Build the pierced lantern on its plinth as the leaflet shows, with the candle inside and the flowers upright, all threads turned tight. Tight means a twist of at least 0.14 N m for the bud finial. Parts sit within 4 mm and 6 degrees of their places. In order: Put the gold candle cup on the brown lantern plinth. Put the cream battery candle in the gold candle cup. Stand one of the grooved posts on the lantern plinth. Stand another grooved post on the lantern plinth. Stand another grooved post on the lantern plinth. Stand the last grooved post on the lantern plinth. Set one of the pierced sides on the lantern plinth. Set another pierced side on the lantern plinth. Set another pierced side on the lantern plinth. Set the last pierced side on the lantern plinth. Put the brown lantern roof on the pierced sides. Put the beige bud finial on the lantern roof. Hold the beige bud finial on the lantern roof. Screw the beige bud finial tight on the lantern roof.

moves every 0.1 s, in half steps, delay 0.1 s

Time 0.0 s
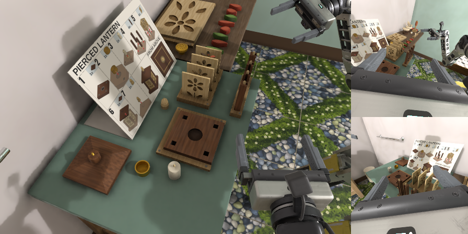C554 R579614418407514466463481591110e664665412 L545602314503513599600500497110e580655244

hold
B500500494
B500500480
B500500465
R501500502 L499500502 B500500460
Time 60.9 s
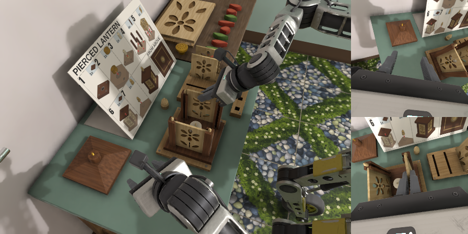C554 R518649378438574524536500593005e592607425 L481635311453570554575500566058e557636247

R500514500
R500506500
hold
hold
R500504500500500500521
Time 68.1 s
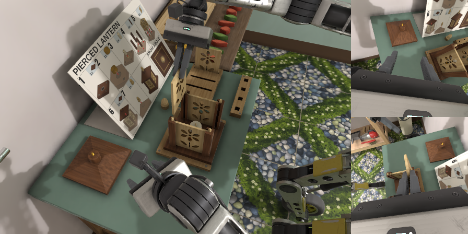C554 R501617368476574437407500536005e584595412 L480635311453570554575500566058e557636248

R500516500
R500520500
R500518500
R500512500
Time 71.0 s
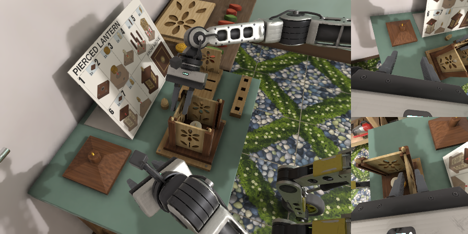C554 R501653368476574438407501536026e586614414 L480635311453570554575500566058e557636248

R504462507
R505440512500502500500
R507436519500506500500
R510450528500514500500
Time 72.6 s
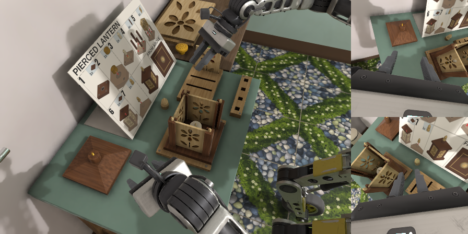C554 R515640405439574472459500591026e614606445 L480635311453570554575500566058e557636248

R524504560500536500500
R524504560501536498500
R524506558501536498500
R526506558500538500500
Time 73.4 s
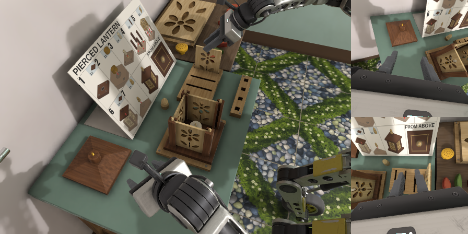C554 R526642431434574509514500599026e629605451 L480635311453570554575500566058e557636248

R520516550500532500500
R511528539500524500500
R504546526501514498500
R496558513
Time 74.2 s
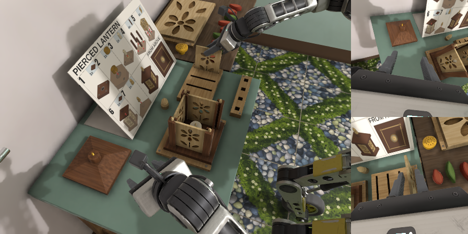C554 R528657443438574524536500593026e631610452 L480635311453570554575500566058e557636248

hold
hold
R499500498500500500474
hold
R500500500
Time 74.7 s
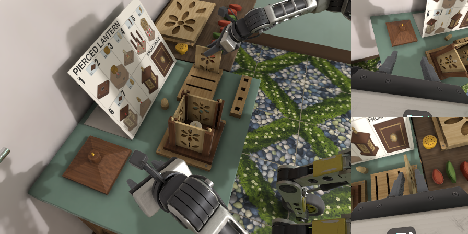C554 R528658443438574524536500593015e631610452 L480635311453570554575500566058e557636248

hold
R500498500
R500490500
R500476500
R501456498500496500500
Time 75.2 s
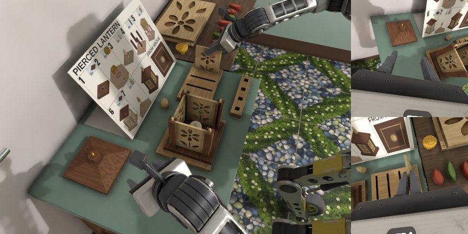C554 R528657443438574524536500593005e631610452 L480635311453570554575500566058e557636248

R498434493500490500500
R498416485500478500500
R499404477500468500500
R500400473500464500500e505464504
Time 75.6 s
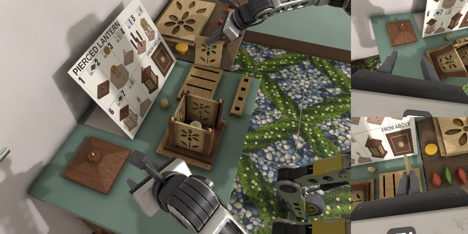C554 R528643441436574519528500596005e632605452 L480635311453570554575500566058e557636248

R498402472500462500500e499466502
R497410468500462500500e492472498 Le501496498
R498424460500462500500
R496446444500462500500
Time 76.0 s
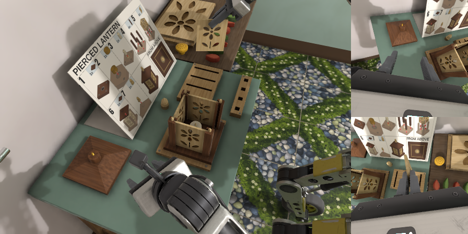C554 R528622434433574500499500600005e632598453 L481635311453570554575500566058e557636247

R496468430500462500500
R495488421500464500500
R495496415500464500500
R495500413500462500500
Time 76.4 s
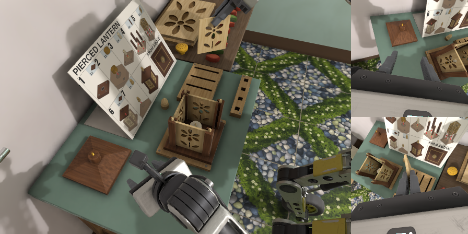C554 R527613420436574481471500596005e627596451 L481635311453570554575500566058e557636247

R497500413500462500500
R497500413500462500500
R497500413500464500500
R497500413500464500500e458496479
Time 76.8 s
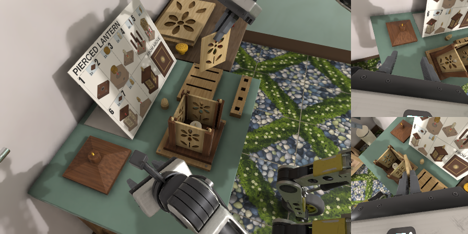C554 R527613400445575463444500583005e619597448 L480635311453570554575500566058e557636247

R497498413498462499500
R497498413498462499500
R499500414500464500500
R500500416499464502500
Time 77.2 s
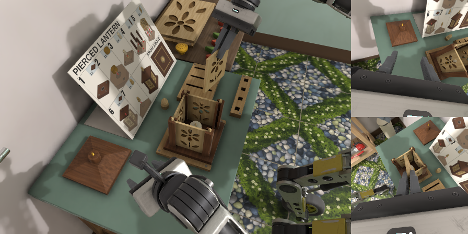C554 R527613380458574448423500564005e609597442 L480635311453570554575500566058e556636247

R500500418499464502500
R499506429500470500500
R499512443500478500500
R500516466500488500500
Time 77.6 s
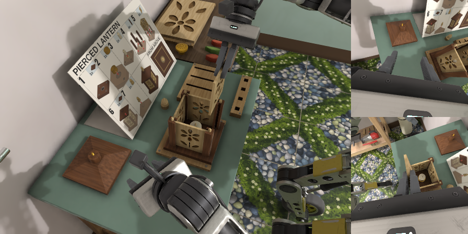C554 R527614363472574439409500541005e599598434 L480635311453570554575500566058e556636247

R500516487
R501510498
R500504500
hold
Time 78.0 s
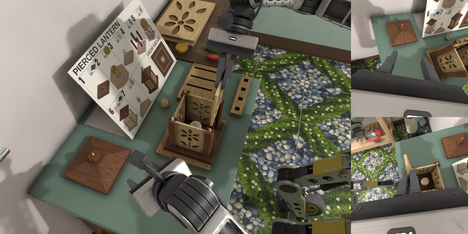C554 R527617358476574438407500536005e596599431 L480635311453570554575500566058e557636247

hold
R500504500
R500508500
R500516500
R500522500
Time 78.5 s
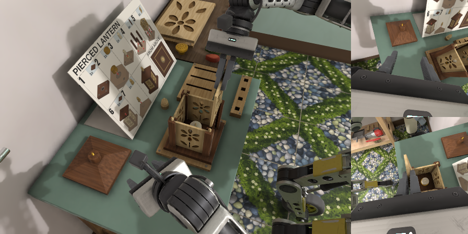C554 R527618358475574438407500536005e596600431 L480635311453570554575500566058e557636247

R500520500
R499514502
hold
R500502500
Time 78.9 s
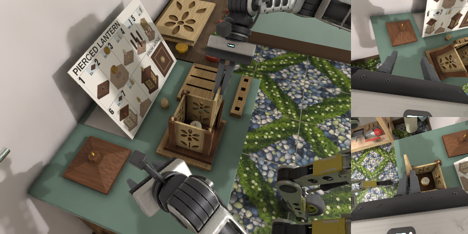C554 R527622358476574438407500536005e597602432 L480635311453570554575500566058e557636247

hold
hold
R500510500
R500522500
R500540500
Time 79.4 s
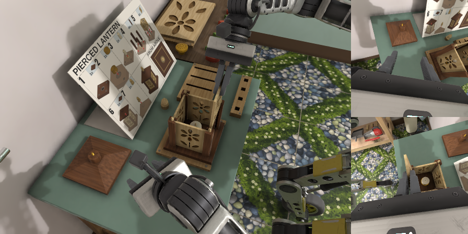C554 R527623358475574438407500536005e597603432 L480635311453570554575500566058e557636247

R500556500
R500566500
R500568500
R499570502
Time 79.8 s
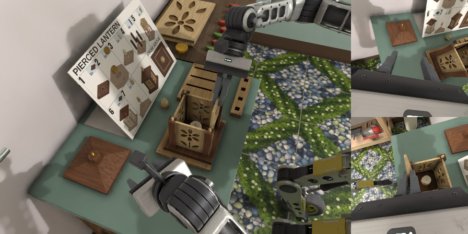C554 R527635358476574438407500536005e598608433 L480635311453570554575500566058e557636247

R499568502
R500558500
R500544500
R500526500
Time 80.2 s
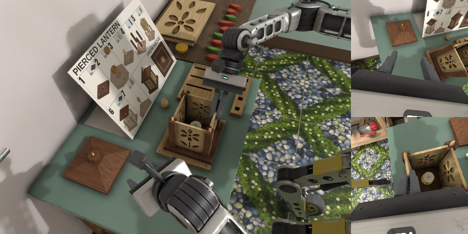C554 R527649358476574438407500536005e600616433 L480635311453570554575500566058e557636247

R500514500
hold
R500504500
hold
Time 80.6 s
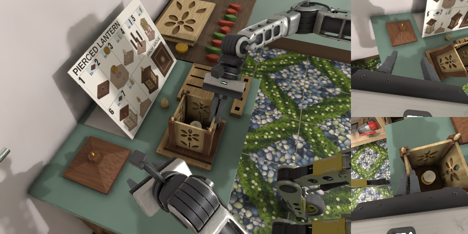C554 R527653358475574438407500536005e600617432 L481635311453570554575500566058e557636247

hold
R500504500500500500521
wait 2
R501500498
R502494501
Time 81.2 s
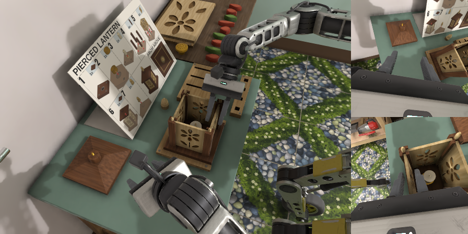C554 R527653358475574438407500536026e600618432 L480635311453570554575500566058e557636247

R501484502e499484504
R502466507
R505446510
R509438519500502500500
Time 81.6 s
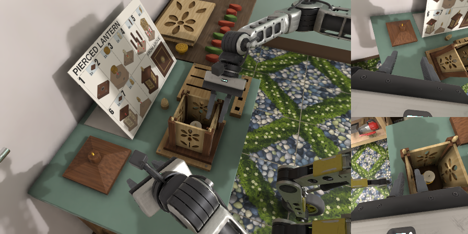C554 R527649359475574438407500536026e600615433 L480635311453570554575500566058e557636247

R517442534501506498500
R525454554501512498500
R535470571500516500500
R539480583500520500500
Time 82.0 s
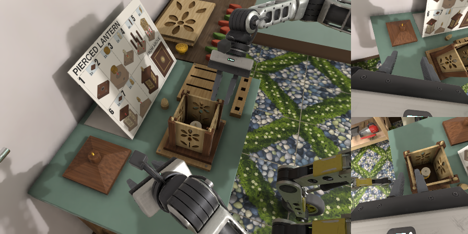C554 R531637367473575439409500541026e605609439 L480635311453570554575500566058e557636247

R542486588501522498500
R542488588501522498500
R542486588500522500500
R544486589500522500500
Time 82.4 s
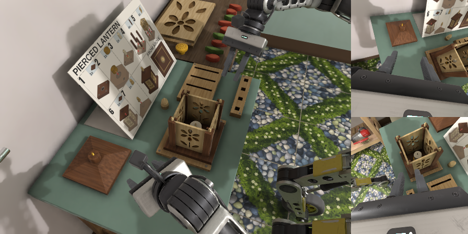C554 R539633386463575445417500556026e622607449 L480635311453570554575500566058e557636247

R544488589501522498500
R543488586501522498500
R539488583501520498500
R531490568502516499500
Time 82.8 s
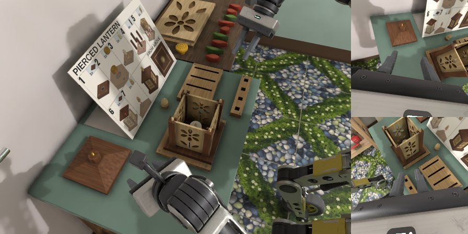C554 R549630406454575452428500569026e641605454 L480635311453570554575500566058e557636247

R521494546502510501500
R512496522500506500500
R504500507
R499500502
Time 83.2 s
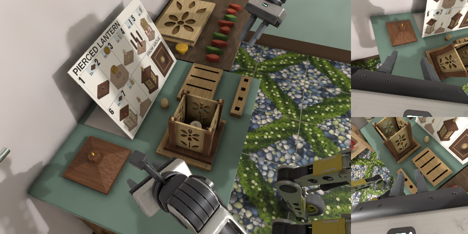C554 R554629417450575457435500576026e650603455 L481635311453570554575500566058e557636247

hold
hold
B504500500
B515500500
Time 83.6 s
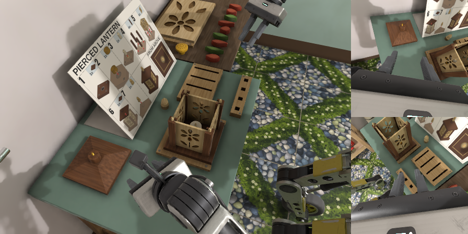C554 R554629417450575457435500576026e650603455 L480635311453570554575500566058e557636247

B531500500
B544500500
B552500500
B553500499
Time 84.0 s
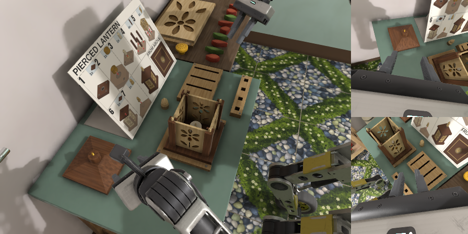C554 R543628421450575457435500576026e639603459 L469635315453570554575500566058e545636251

B548500499
B537500500
B522500500
B507500500
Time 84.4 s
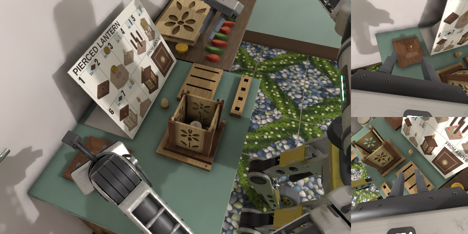C554 R522629428450576457435500576026e619603465 L448635322453570554575500566058e525636258

R504498499
hold
hold
hold
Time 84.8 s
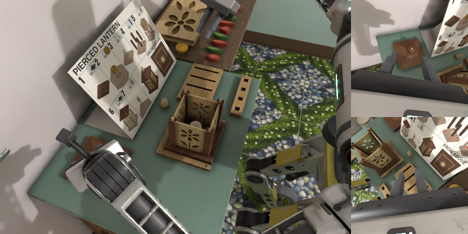C554 R521628428450575457435500576026e617603466 L448635322453570554576500566058e523636259

hold
L495510509500494500503
L489526522500488500500
L483546543500480500500
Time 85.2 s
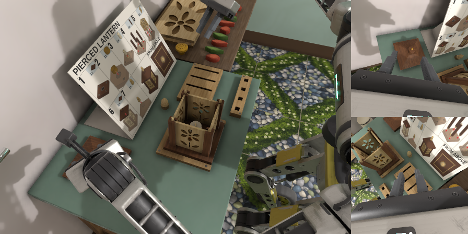C554 R521629428450575457435500576026e617603466 L447636323452570553574500567061e523636259

L476562558498472499500
L472572565498466499500
L472572565500466500500
L479566548500476500500
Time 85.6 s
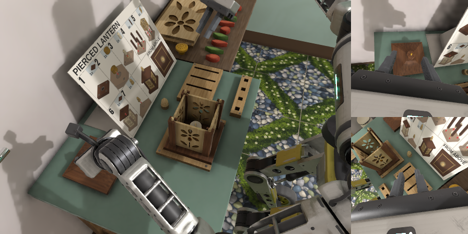C554 R521629428450575457435500576026e617603466 L442649335443570542560500580061e523641269

L488554526500486500500
L495532509500492500500
hold
hold
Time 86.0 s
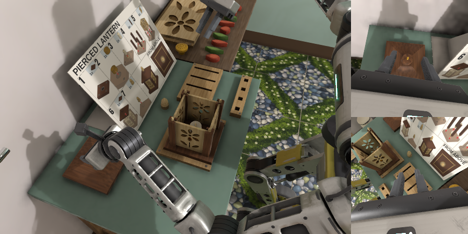C554 R521629428450575457435500576026e617603466 L438660341438571535549500587061e523645277

L500500500
L500502500
L496510501
L491524503
L485542508
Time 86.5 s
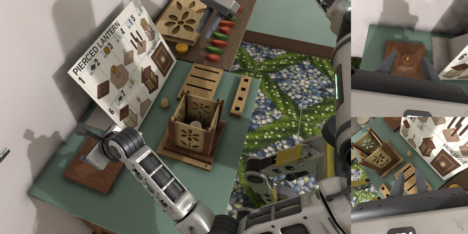C554 R521629428450575457435500576026e617603466 L438661342438571534548500587061e524645277

L483552509
L488544507
L495526503
L500512500
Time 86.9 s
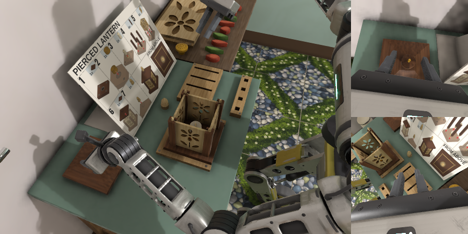C554 R521629428450575457435500576026e617603466 L435671343438571534549500587061e524646280

hold
hold
hold
L500500500500500500460
L498500499500500500460
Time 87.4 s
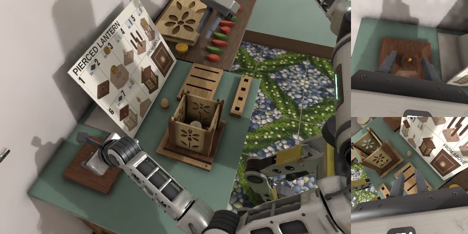C554 R521629428450575457435500576026e617603466 L435672343438571534549500587061e525647280

L498500499500500500460
L500500500500500500490
L500492500500500500490
L500480500500500500490
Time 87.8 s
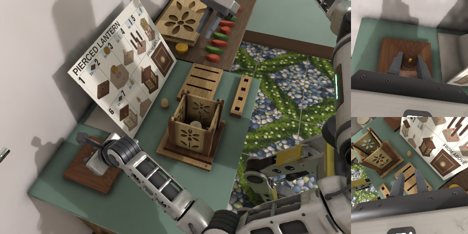C554 R521629428450575457435500576026e617603466 L435672343438571534549500587033e525647280

L502458501
L507436498e490488499
L525422495e495492490
L549424490
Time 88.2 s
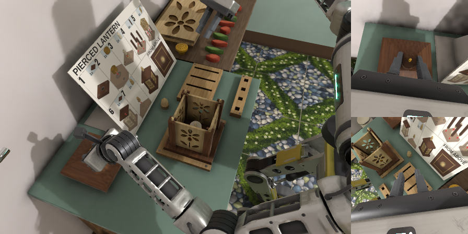C554 R521629428450575457435500576026e617603466 L435665343438571534549500587033e523645280

L569430486
L581434481
L586434480
L587436481
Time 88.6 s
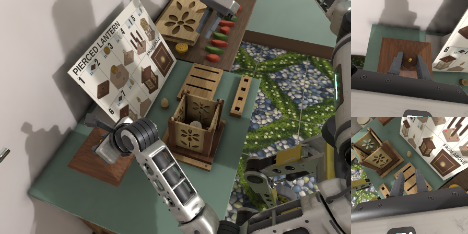C554 R521629428450575457435500576026e617603466 L449649340438571534548500588033e524645273

L587436483
L588438485e492476472
L585442495e479456466
L583450509e473444473
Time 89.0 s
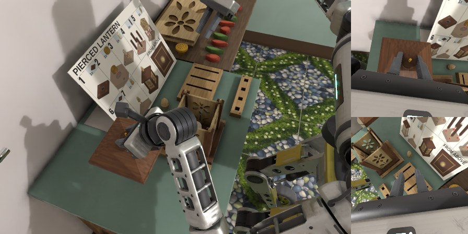C554 R521629428450575457435500576026e617603466 L466637337438571534548500588033e525643267

L582462525e469440493
L579472541e464440514
L577484555e464442537
L576490571501500498500e463440560
